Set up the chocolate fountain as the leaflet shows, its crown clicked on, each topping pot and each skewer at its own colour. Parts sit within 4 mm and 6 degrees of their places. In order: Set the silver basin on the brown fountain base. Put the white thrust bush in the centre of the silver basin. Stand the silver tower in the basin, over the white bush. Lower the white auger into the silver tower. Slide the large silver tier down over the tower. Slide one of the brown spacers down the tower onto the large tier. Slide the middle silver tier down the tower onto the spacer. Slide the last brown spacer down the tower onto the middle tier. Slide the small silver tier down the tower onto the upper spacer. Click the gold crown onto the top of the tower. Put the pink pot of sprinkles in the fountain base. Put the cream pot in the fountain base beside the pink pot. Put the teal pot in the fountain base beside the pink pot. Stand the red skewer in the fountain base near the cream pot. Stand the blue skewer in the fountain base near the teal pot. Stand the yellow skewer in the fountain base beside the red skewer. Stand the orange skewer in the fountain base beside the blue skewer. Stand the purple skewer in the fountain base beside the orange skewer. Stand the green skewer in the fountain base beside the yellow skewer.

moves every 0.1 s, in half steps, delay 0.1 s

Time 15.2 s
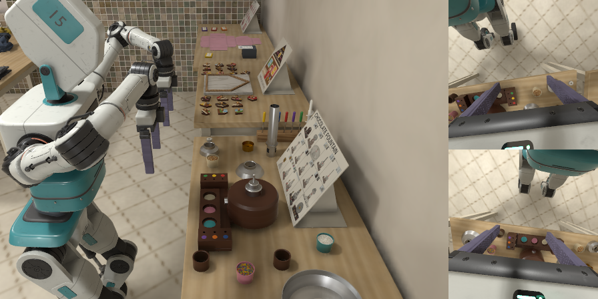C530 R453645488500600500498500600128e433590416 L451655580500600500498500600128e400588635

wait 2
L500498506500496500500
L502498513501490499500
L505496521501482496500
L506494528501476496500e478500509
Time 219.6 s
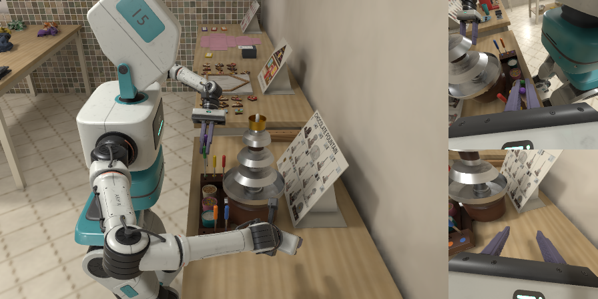C530 R552690453537564567587500451074e458631382 L487678549489564424401500514012e441628652

L504532498503500503500
L504532496
L504530496503500503500
L503520497
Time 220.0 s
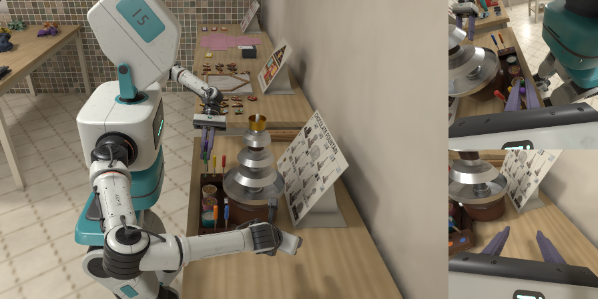C530 R552690453537564567587500451074e458631382 L488685549488565425401498515012e444629651

L501512499
hold
hold
hold
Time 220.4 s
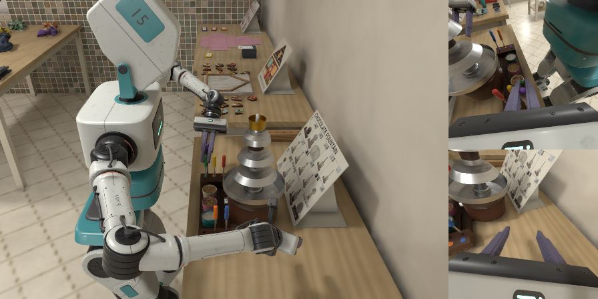C530 R552690453537564567587500451074e458631382 L488686548487566426401497515012e445629651

L500496500
L500482500500500500500
L500468500
L500464500
L500464500
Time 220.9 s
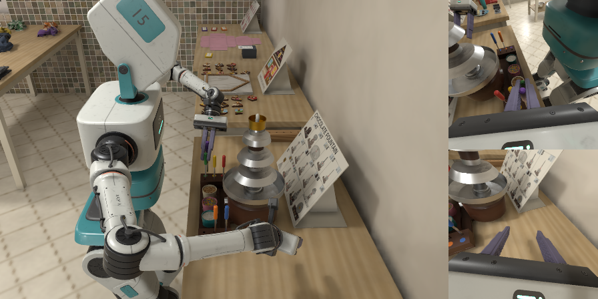C530 R552690453537564567587500451074e458631382 L488682549487566426401497515012e444629651

L500466500
L500474500
L499486499
hold
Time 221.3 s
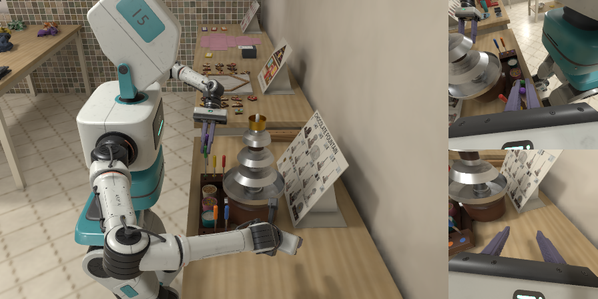C530 R552690453537564567587500451074e458631382 L488675549487566426401497515012e444628652

L500498500
hold
hold
hold
L497506503497500497500
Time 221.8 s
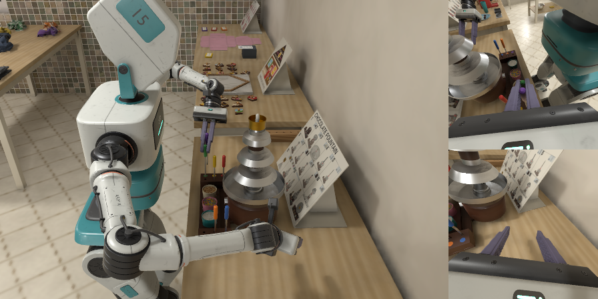C530 R552690453537564567587500451074e458631382 L488675548487566426401497515012e444628652

L495514506494500495500
L495518506
L499520501
L503526500
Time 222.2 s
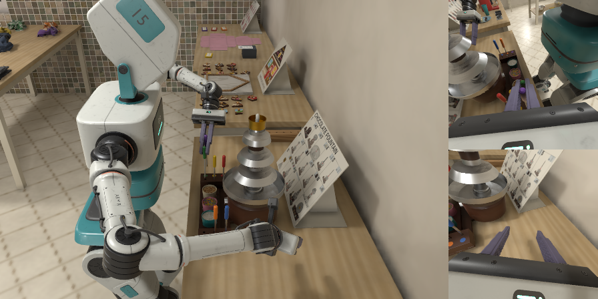C530 R552690453537564567587500451074e458631382 L487679549489564424401500515012e441628652

L503530497501500501500
L504532496503500503500
L506532497503500503500
L504522498
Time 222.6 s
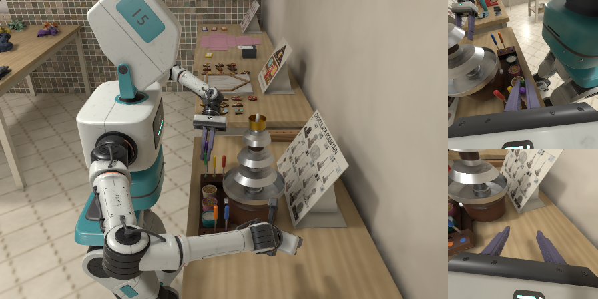C530 R552690453537564567587500451074e458631382 L488686549487565425401498515012e444630651

L501512499
hold
hold
hold
hold
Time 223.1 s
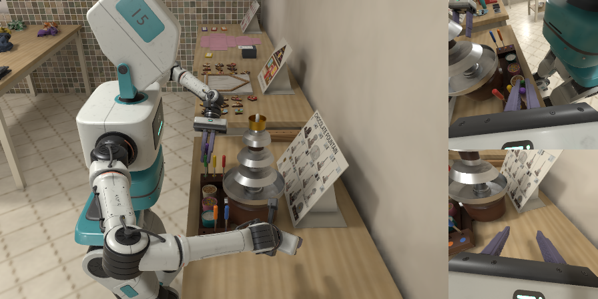C530 R552690453537564567587500451074e458631382 L488686549487565425401498515012e444630651

L501488499
L501468499500500500500
L501450499
L503440500499498499500
L509432511499486499500
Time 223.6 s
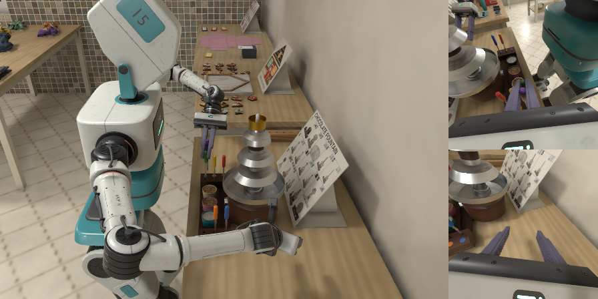C530 R552690453537564567587500451074e458631382 L488679548487566426401498515012e443628652

L513428526500476500500
L521434550500470500500
L529444568499466499500
L536456581497464500500
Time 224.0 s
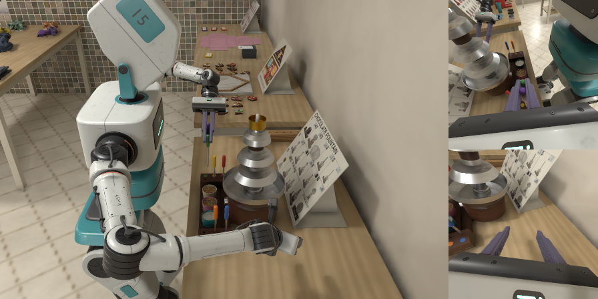C530 R552690453537564567587500451074e458631382 L493663557503566425400499495012e429627653

L541468588499464501500e438510493
Re499504501 L545480589500466500500e453514494
L551488586501466499500
L556496586501464499500
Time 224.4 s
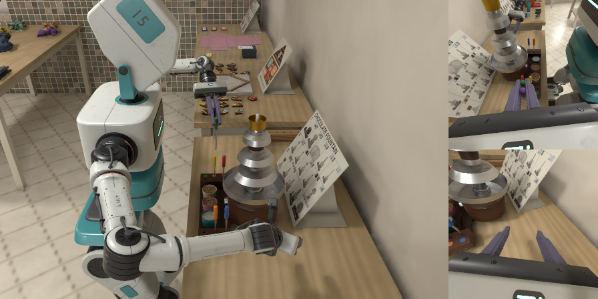C530 R552690453537564567587500451074e458631382 L502657576523565427405498468012e417629652

L560502585500464500500
L563506582500464500500
L565510580501464499500
L566514579501464499500
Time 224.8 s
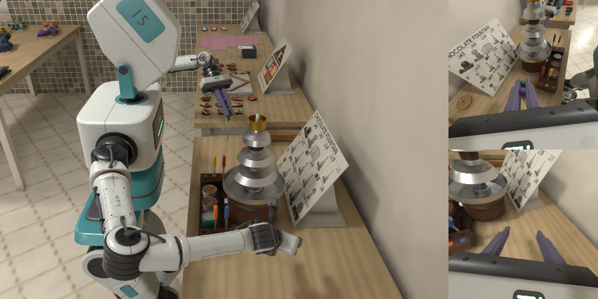C530 R552690453537564567587500451074e458631382 L516658595542564436418498443012e415629652

L566516579501462499500
L567516577501462499500
L566516576500464497500
L564518577500464497500
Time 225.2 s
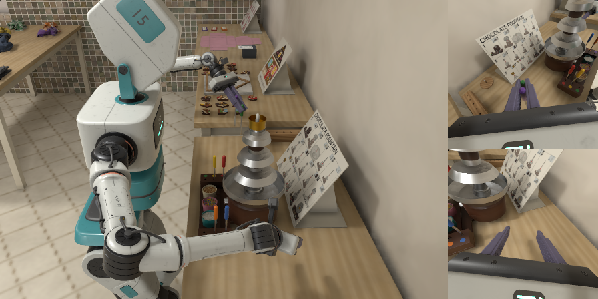C530 R552690453537564567587500451074e458631382 L531661612559564451436499423012e418628652

L564518577501464499500
L563518576501464499500
L562520577501462499500
L562522577501462499500
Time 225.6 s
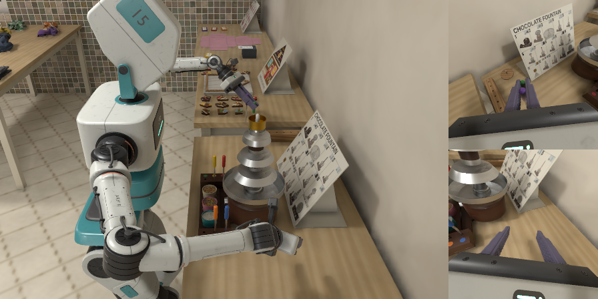C530 R552690453537564567587500451074e458631382 L545665630570564469460499408012e424627653

L560524576501464499500
L556528575501464499500
L553532572501464499500
L546534562501468499500
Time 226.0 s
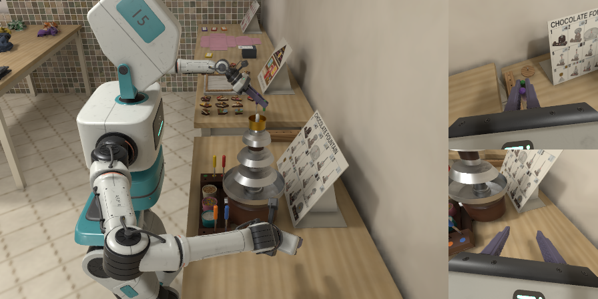C530 R552690453537564567587500451074e458631382 L558671647577563489487500401012e433628653

L537534548501474499500
L522524529500482500500
L510510512
L503502503
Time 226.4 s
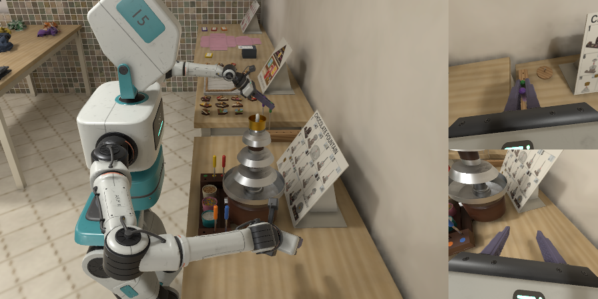C530 R552690453537564567587500451074e458631382 L565677656577563502503500400012e438629652

hold
hold
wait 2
L500510500501498499500
L499520499
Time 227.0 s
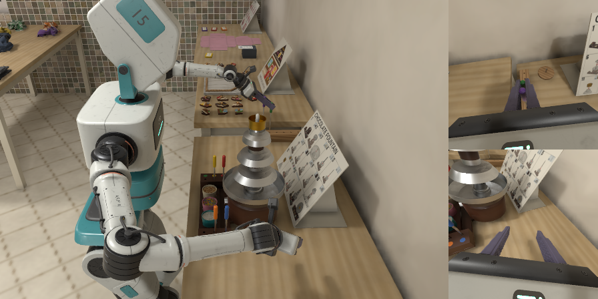C530 R552690453537564567587500451074e458631382 L565678656578563503503500400012e438629652

L499524499
L500524500
L500532500
L500536500
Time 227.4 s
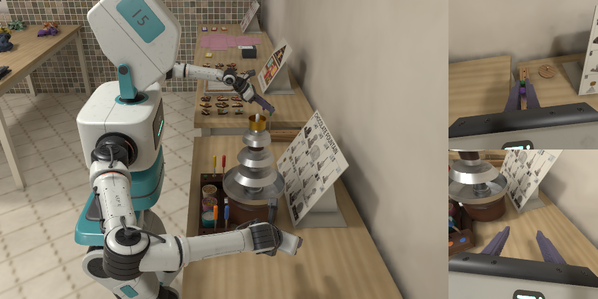C530 R552690453537564567587500451074e458631382 L565683656578563503504500400012e439630652

L500530500
L500524500
L500520500
L499522499
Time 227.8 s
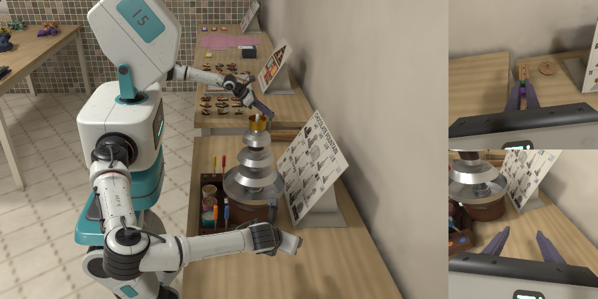C530 R552690453537564567587500451074e458631382 L566690656578562503504500400012e440631652

L497528500
L497538500
L497546500
L496554502
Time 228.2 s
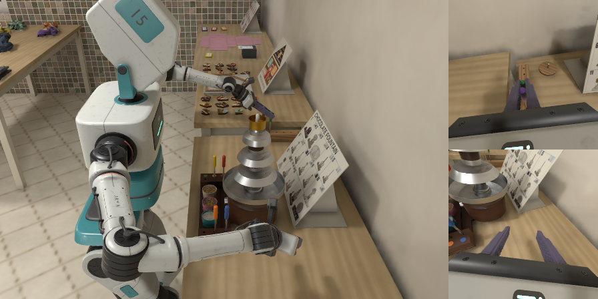C530 R552690452538564567587500451074e458631382 L566690656580560504504501400012e440631652

L494556500
L493554502
hold
hold
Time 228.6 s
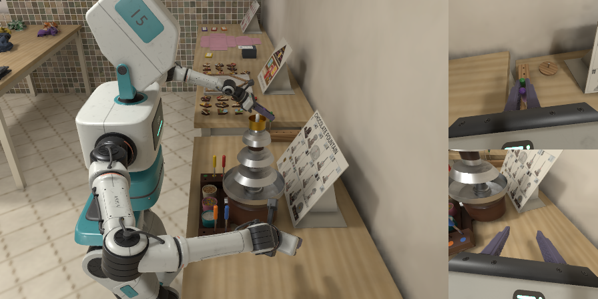C530 R552690452538564567587500451074e458631382 L566692656580559504504500400012e440632652

hold
hold
hold
hold
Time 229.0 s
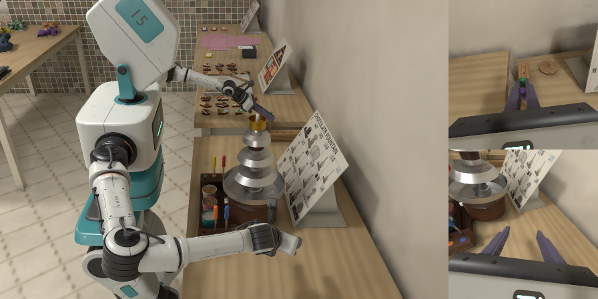C530 R552690452538564567587500451074e458631382 L566693656580560504504500400012e440632652

L494534500
L494534500499500510507
L494526500
L493514502499500507500
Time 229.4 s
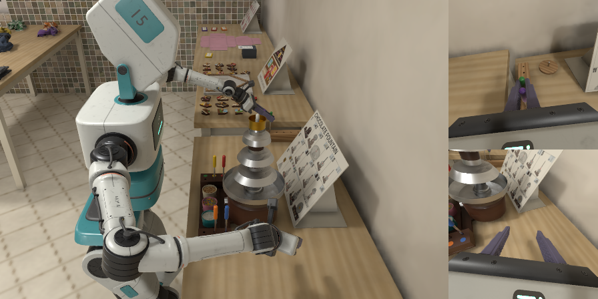C530 R552690452538564567587500451074e458631382 L566694656579561503504500400012e441632652

L494512500
L497514500
L497518500
L497524500500500503524
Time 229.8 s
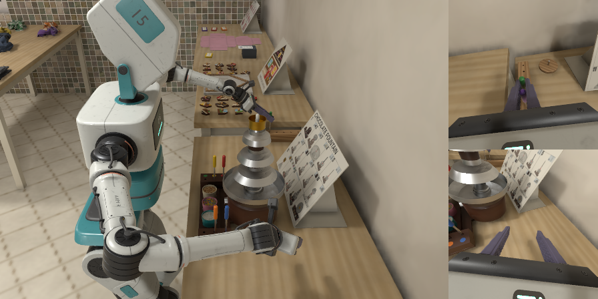C530 R552690452537564567587500451074e458631382 L566694656579561503504500400013e441632652

L497524500
hold
L496496499500500503500
L492492500499500507500
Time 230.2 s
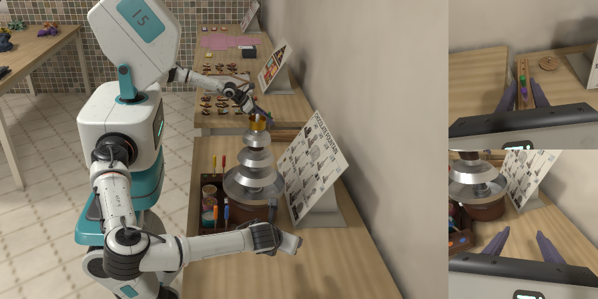C530 R552690453537564567587500451074e458631382 L565697656577563503504500400037e441632652

L486482500499500516500
L479472499499500524500
L472466498498500528500
L466464498499502530500
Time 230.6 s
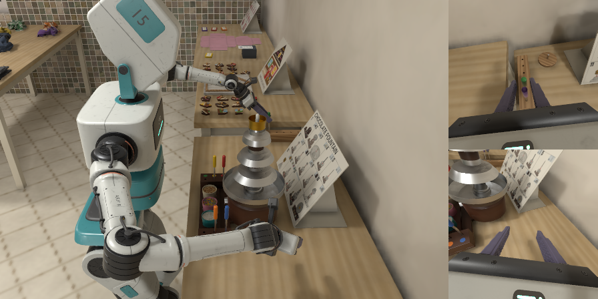C530 R552690453537564567587500451074e458631382 L560691656566575503504500400037e441630652

L469466498498502528500
L473470499498500526500
L482478499499500518500
L490488499500500508500
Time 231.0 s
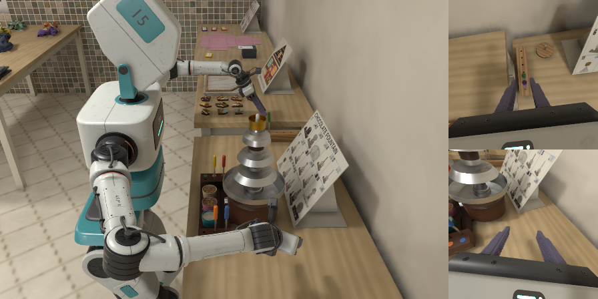C530 R552690453537564567587500451074e458631382 L554685656552586502503500400037e444629651

L497496500502500504500
L500500500500500503500
hold
hold
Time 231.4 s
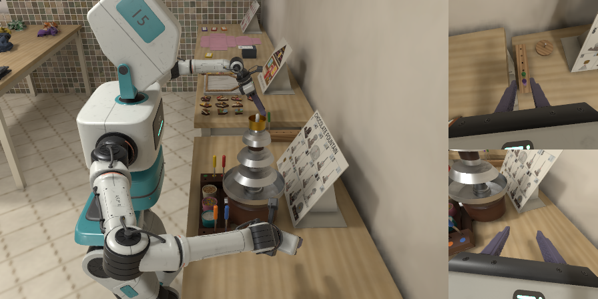C530 R552690453537564567587500451074e458631382 L554684656550587502503500400037e445629651

hold
L501508499501500501500
L503516497502500504500
L503520497502500504500
L503522497502500504500
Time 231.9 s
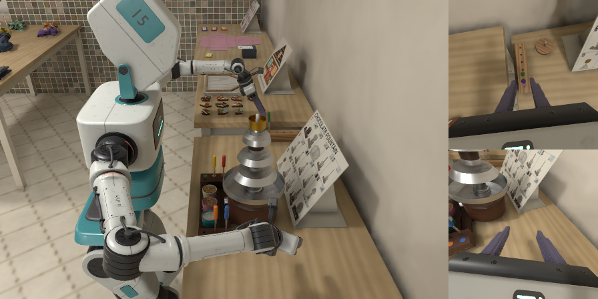C530 R552690453537564567587500451074e458631382 L554687655548588502503501400037e447629651

L504524498
L506522500
hold
L501502501
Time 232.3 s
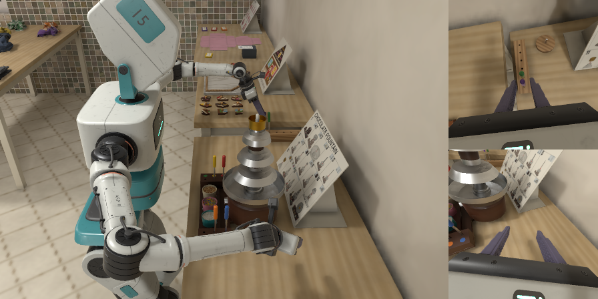C530 R552690453537564567587500451074e458631382 L555691655547588503503502400037e449630650

hold
L500500500500500500463
hold
hold
hold
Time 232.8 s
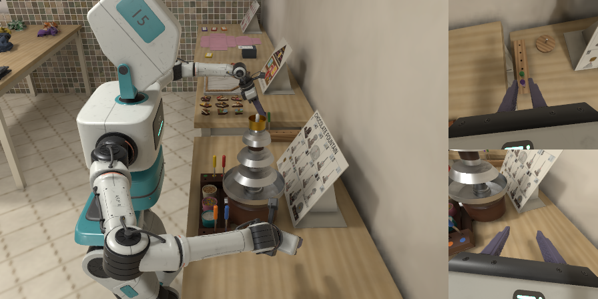C530 R552690453537564567587500451074e458631382 L555691655547588503503502400012e449630650

hold
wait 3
L500484500
L501466499
L503452497
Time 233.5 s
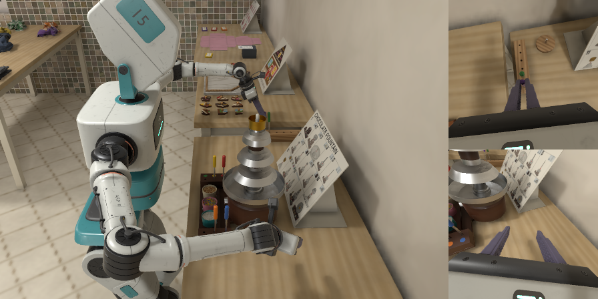C530 R552690453537564567587500451074e458631382 L555689655547588503503502400012e449630650

L501444493500502500500
L488440469500512500500
L473442441500522500500
L461444425500526500500
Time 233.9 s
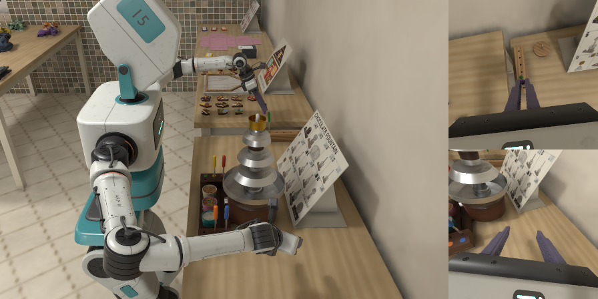C530 R552690453537564567587500451074e458631382 L554676650547588500497502400012e447628651

L457448415499528501500
L458450411497528500500
L456454409497528500500
L455456408499528501500
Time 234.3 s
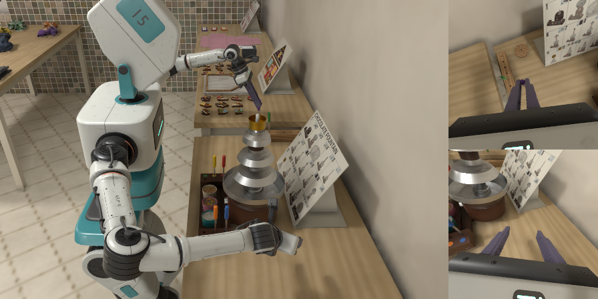C530 R552690453537564567587500451074e458631382 L544664631547588490476502403012e441626652

L455458405499528501500
L456460404499530501500
L456462404497530500500e503490497
L458466402497528500500e511488497
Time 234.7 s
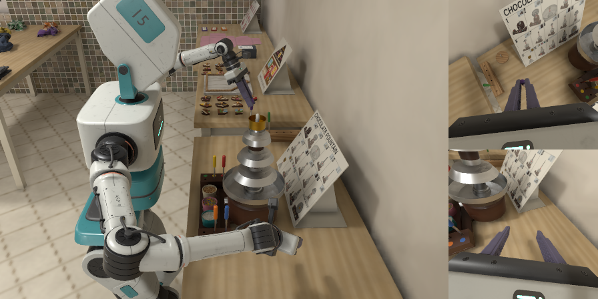C530 R552690453537564567587500451074e458631382 L534655611544588481456502410012e441625652

L457468399499528501500e520488497
L457472399499528501500
L459476401497528500500
L459480398497528500500
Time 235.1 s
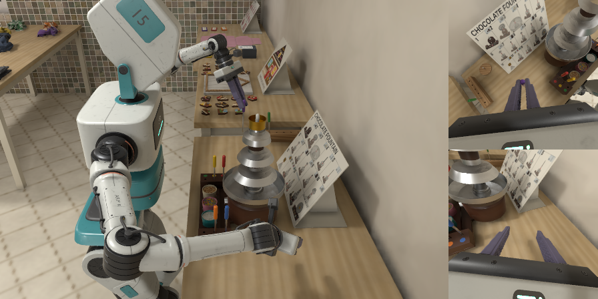C530 R552690453537564567587500451074e458631382 L524648589539588472438502422012e447622651

L460482396499528501500
L463486396499528501500
L463490396497528500500e553480479
L463496396497526500500e554476474
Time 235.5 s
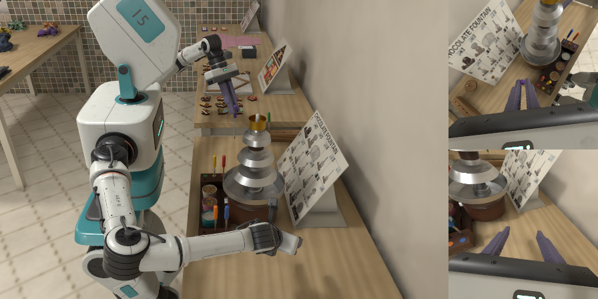C530 R552690453537564567587500451074e458631382 L515645566531588464423501437012e459618646

L464500395497526500500e561476467
L466506393497528500500
L467510395497528500500
L469516396497526500500
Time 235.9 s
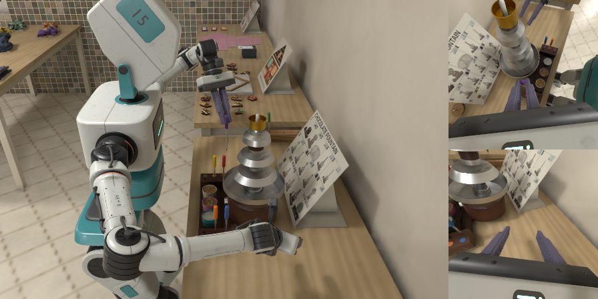C530 R552690453537564567587500451074e458631382 L507645542523587457411501454012e474613637

L470522398499526499500
L474530399499526499500e566490433
L476536400497526500500
L477538402497526500500
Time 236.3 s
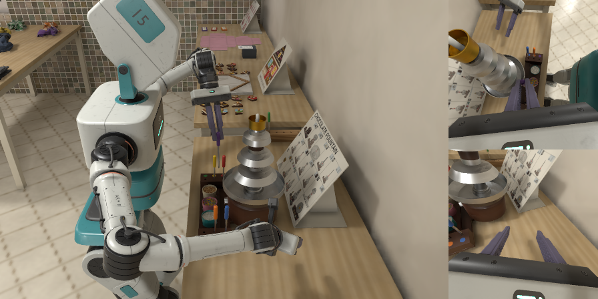C530 R552690453537564567587500451074e458631382 L500651519514587453404501473012e489611622

L477542404497526500500
L480548407497526500500
L483552407497524500500
L485556408499524499500
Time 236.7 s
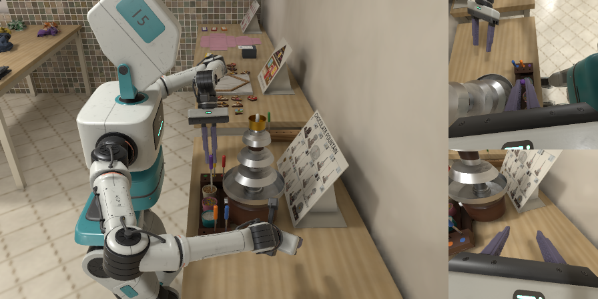C530 R552690453537564567587500451074e458631382 L495661498504587451400500493012e501616603

L485556414499524499500e529524420
L488552425497522500500
L491546439497518500500
L496530463499510499500
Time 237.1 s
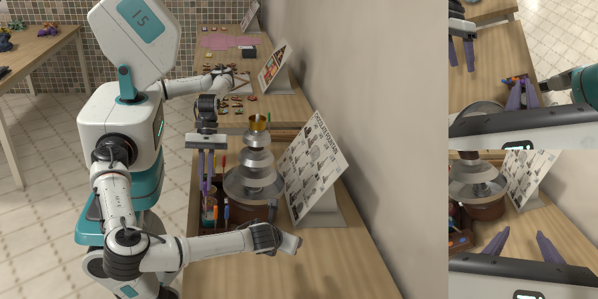C530 R552690453537564567587500451074e458632382 L491673480494587450401500511012e506622586

L500514486499504499500
hold
L503502500500500500500
L500500500
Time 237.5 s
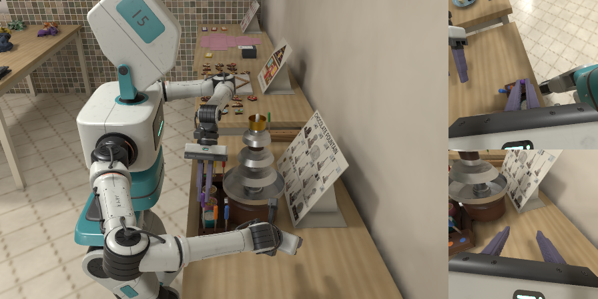C530 R552690453537564567587500451074e458632382 L490676477493586450401500514012e506623584

L500500500
hold
hold
hold
L499508501
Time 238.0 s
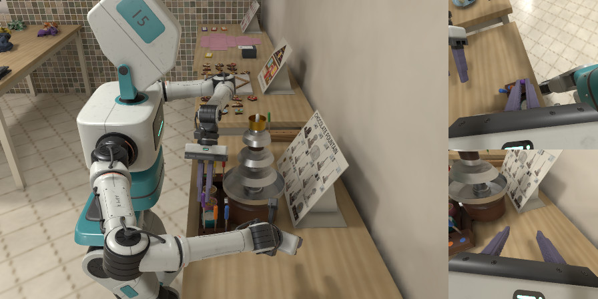C530 R552690453537564567587500451074e458632382 L490676477493586450401500514012e506623584

L499518501501500501500
L499520501
L500520500
L501526499501500501500
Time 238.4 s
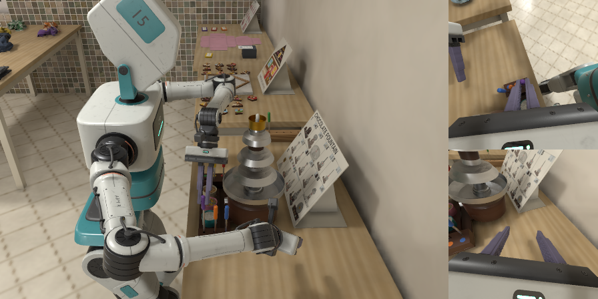C530 R552690453537564567587500451074e458632382 L490680477493587451401500514012e506625584

L504530496
L504530496501500501500
L503528497501500501500
L504520498501500501500
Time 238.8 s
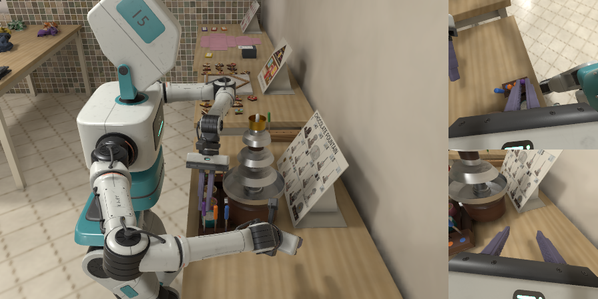C530 R552690453537564567587500451074e458632382 L491686476491587452401498514012e507629583

L503510500
hold
L501502499
hold
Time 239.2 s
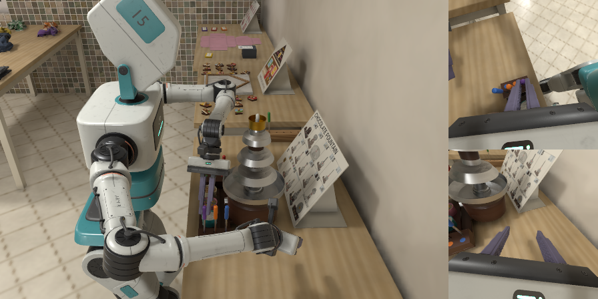C530 R552690453537564567587500451074e458632382 L491688476490587452401497514012e507629583

hold
L500500500499500499512
hold
hold
